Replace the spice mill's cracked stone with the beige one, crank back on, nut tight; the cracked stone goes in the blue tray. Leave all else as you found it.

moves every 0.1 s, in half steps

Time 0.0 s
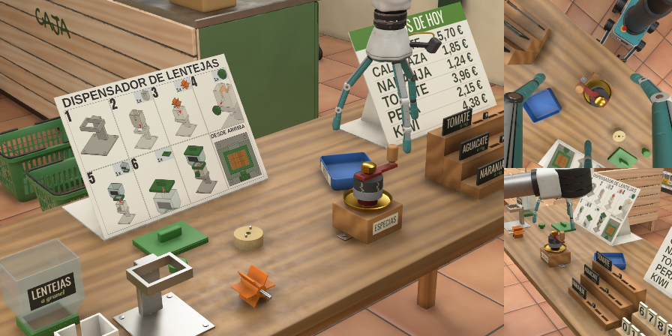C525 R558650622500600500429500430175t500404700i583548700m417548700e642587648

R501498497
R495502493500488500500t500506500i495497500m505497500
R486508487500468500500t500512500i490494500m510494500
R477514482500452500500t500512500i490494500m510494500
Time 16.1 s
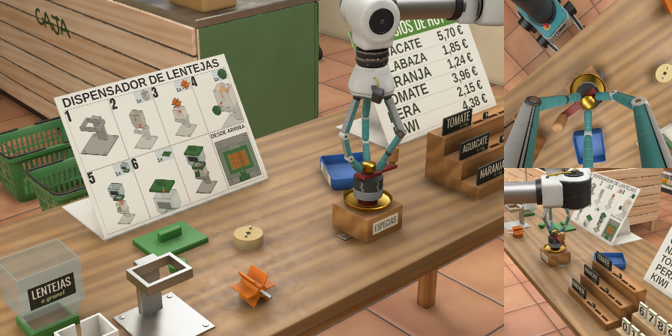C525 R549666616500600500419500559031t500478699i520511699m481511700e631598647

R501498497500642500500t500499500i501501500m498501500
R501498497500644500500
R499498498500644500500t500498501
R501498497500644500500
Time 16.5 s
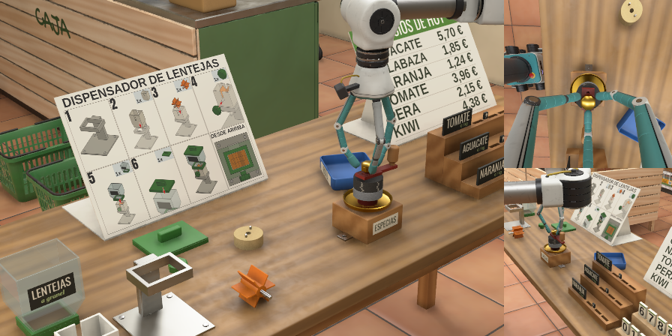C525 R549666616500600500494500600034t500477699i520512699m480512700e632598647

R501498497500644500500e504494500
R501498497500644500500
R498498496500642500500
R498498496500642500500
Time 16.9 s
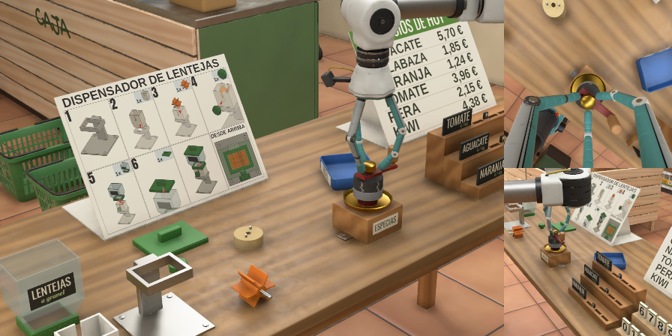C525 R549666616500600500574500567035t500477699i520512699m479512700e632597647

R499498498500644500500
R501498497500644500500
R501498497500644500500e502492499
R500498496500642500500
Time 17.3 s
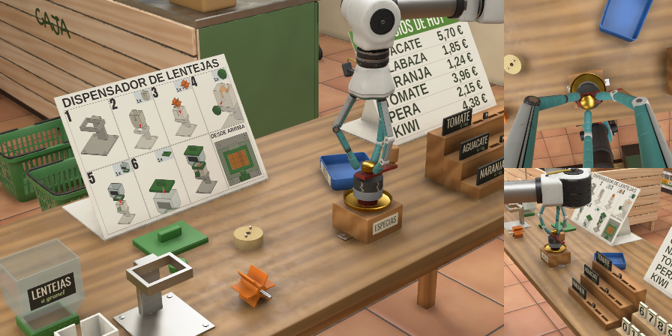C525 R549666616500600500599500485035t500477699i520512699m479512700e632596647

R498496496500644500500
R501498497499644498500
R499498498499644498500
R501498497499642498500
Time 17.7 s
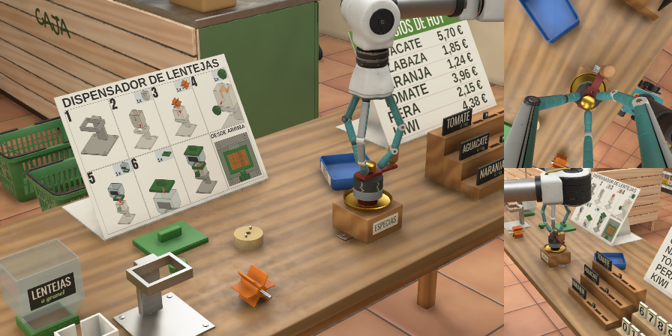C525 R549666616500600500559500420035t500477699i520512699m479512700e632596647

R500496496502642499500e503492501
R501496497502644499500
R499498498500644500500
R498498496500636500500
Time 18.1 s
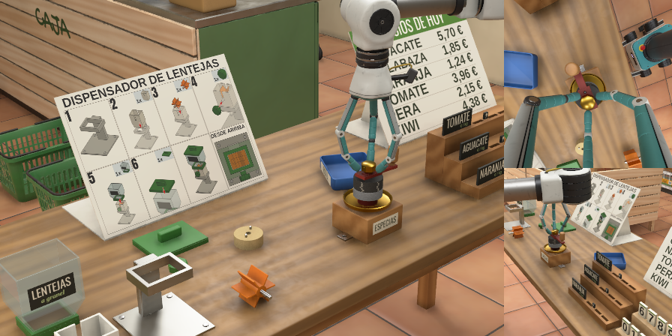C525 R549666616500600500464500407035t500477699i520512699m479512700e632594647

R501498497500594500500
R500498496500546500500
hold
R499498498500502500500
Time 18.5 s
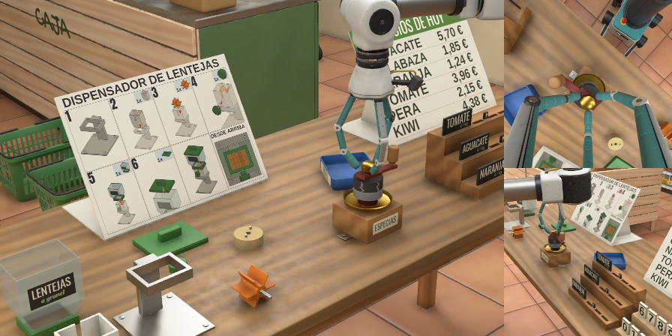C525 R549666616500600500430500429035t500477699i520512699m479512700e632594647

hold
Rt500502500i498499500m503498500
R500498496500496500500t500504500i496498500m505497500
R500498496500494500500
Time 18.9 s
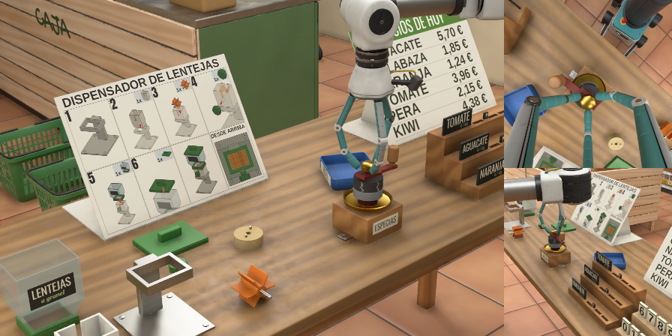C525 R549666616500600500430500429030t500479699i519511699m482510700e632594647

R500498496500492500500t500504500i496498500m504498500
R501496497500484500500t500501500i498499500m504498499
R501496497500448500500t500505499i493496498m509495497
R501498497500408500500t500509497i488492496m514493495e504498500
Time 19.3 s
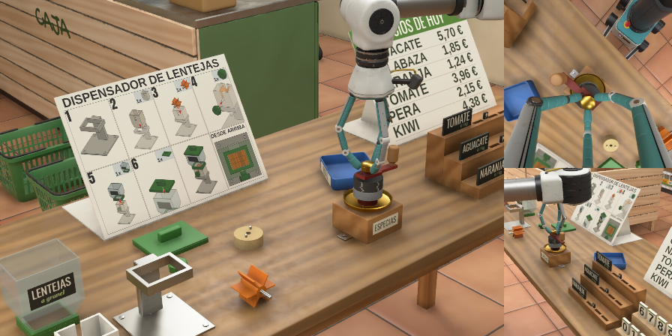C525 R549666616500600500440500420027t500480699i516511700m483509700e632595647

R501498497500380500500
R500496496500370500500t500509497i490492496m514494495
R500496496500368500500t500508498i491492496
R498496496501368502500i490491496m515494495
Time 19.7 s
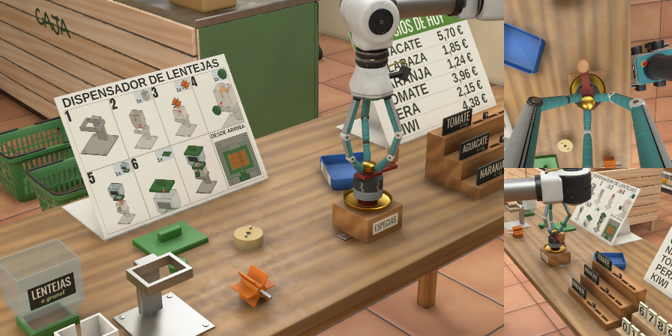C525 R549666616500600499512499401025t500481699i516510699m483508699e632595647

R501496497501368502500i491492496m513495496
R501496497501366502500
R501496497502366499500
R499496498502368499500t500509497i489493495m513494495e503498501
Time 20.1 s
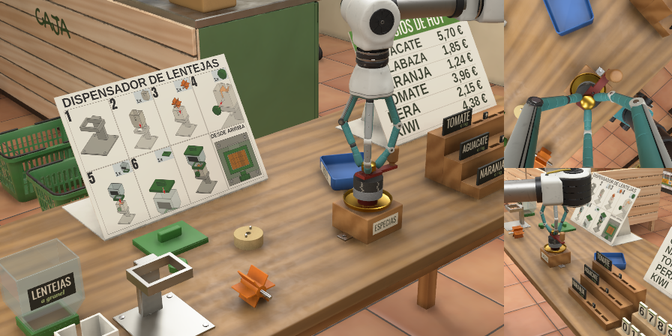C525 R549666616500600500575500434025t500481699i516509699m484509699e632596647

R499496498500368500500
R499496498500368500500
R501496497500366500500
R501494497500366500500t500507498i490492497m513495496
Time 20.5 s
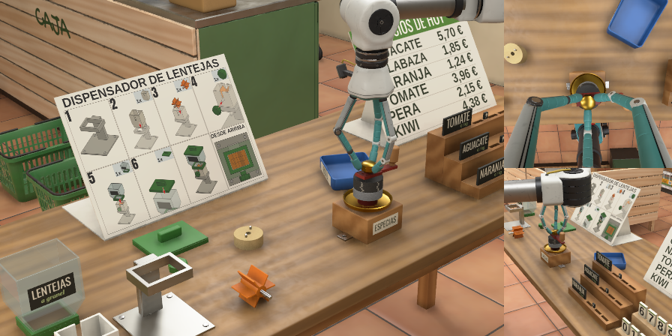C525 R549666616500600500598500520025t500481699i516510699m484509699e631596647

R500494496500366500500
R499496498500368500500
R498496496500368500500e503500501
R498496496500368500500
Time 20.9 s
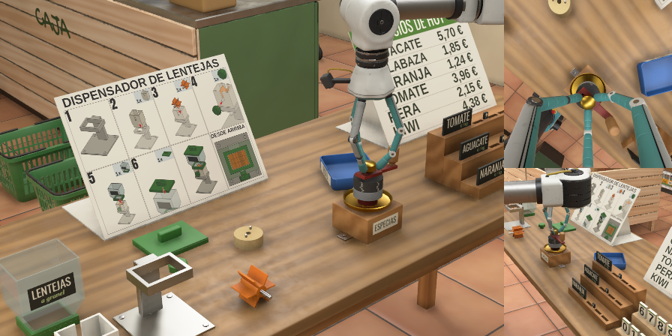C525 R549666616500600500552500585025t500481699i516510699m484509699e631597647

R500496496500366500500
R501496497500366500500
R501496497500366500500t500509497i488491495m515494495
R498496496500368500500t500508498i490492496m513495496
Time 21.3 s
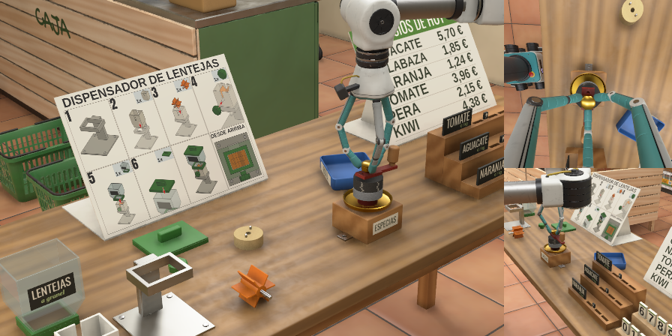C525 R549666616500600500472500596025t500481699i516510699m484509699e631598647

R498496496500368500500e503500501
R498494496500368500500
R500494496500366500500
R500496496500374500500i489492495m514494495
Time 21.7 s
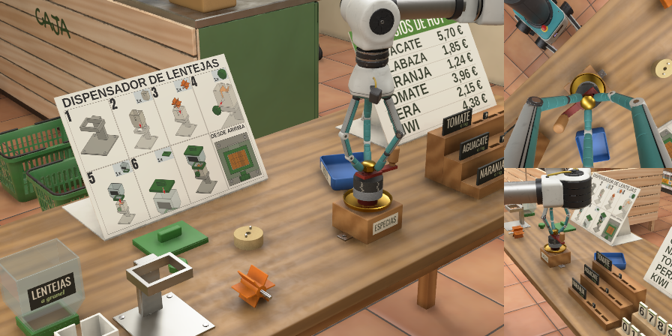C525 R549666616500600500411500545025t500481699i516510699m484509700e631598647

R500496496500412500500t500510497i487491495m515493495
Rt500511496i486490494m517492493
Rt500508498i490492497m513494496
Ri490492496
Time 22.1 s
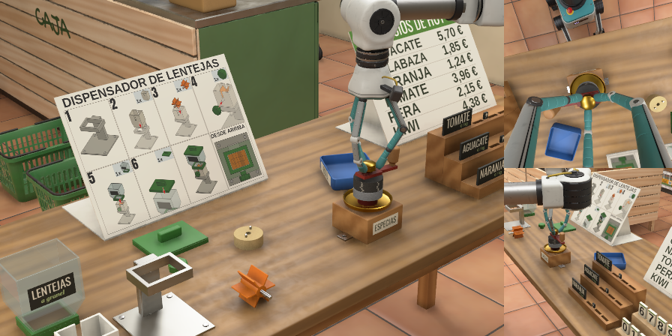C525 R549666616500600500400500508024t500481699i516510699m484509699e632599647

hold
Rt500506498i492494497m510495497
R500496496500502500500t500502499i497498499m504498499
R500496496500504500500t500499500i501500500m500501500
R500496496500508500500t500499500i501501500m499501500
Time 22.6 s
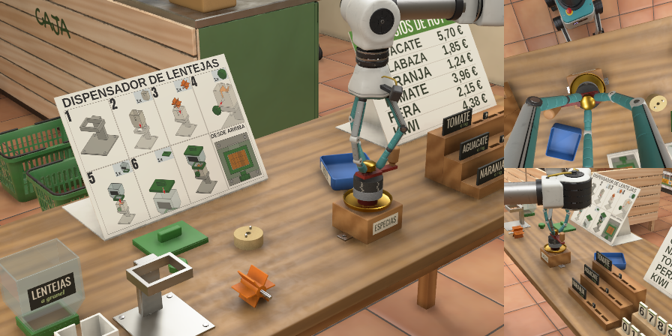C525 R549665616500600500400500510028t500480699i517510699m482510700e631598647

R501496497500516500500t500498500i502501500m499501500
R499496498500556500500t500498500i502501500m499501500
R499498498500598500500t500498500i502501500m499501499e504496500
R501498497500630500500t500499500
